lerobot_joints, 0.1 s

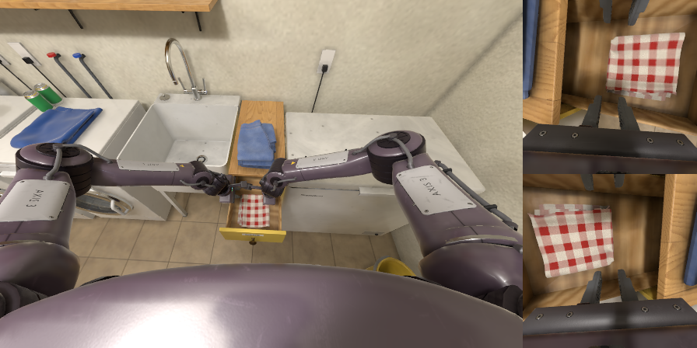R joints 75 14 -120 83 -43 -27 66, 495 -23 827, 34 7 -94, 94 -2 34, 26. L joints 75 36 -121 91 -26 -17 44, 501 112 829, 31 -26 -91, -94 2 -33, 26. Torso joints 845. Base. Head 0 56. Camera 128 1 1543, 55 0 -83, 0 -100 0
{"right_j1.pos": 75.4, "right_j2.pos": 14.0, "right_j3.pos": -120.0, "right_j4.pos": 82.8, "right_j5.pos": -43.0, "right_j6.pos": -26.9, "right_j7.pos": 66.0, "right_grip.pos": 24, "left_j1.pos": 75.2, "left_j2.pos": 36.1, "left_j3.pos": -121.2, "left_j4.pos": 91.0, "left_j5.pos": -25.5, "left_j6.pos": -17.4, "left_j7.pos": 43.6, "left_grip.pos": 24, "t1.pos": 844.7, "forward.pos": 0.0, "left.pos": 0.0, "turn_left.pos": 0.0, "pan.pos": 0.0, "tilt.pos": 56.0}

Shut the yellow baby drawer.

{"right_j1.pos": 78.9, "right_j2.pos": 16.5, "right_j3.pos": -117.4, "right_j4.pos": 91.0, "right_j5.pos": -49.8, "right_j6.pos": -26.5, "right_j7.pos": 71.4, "right_grip.pos": 24, "left_j1.pos": 79.7, "left_j2.pos": 39.7, "left_j3.pos": -120.5, "left_j4.pos": 99.5, "left_j5.pos": -32.0, "left_j6.pos": -18.3, "left_j7.pos": 48.0, "left_grip.pos": 24, "t1.pos": 844.4, "forward.pos": 0.0, "left.pos": 0.0, "turn_left.pos": 0.0, "pan.pos": 0.0, "tilt.pos": 56.0}
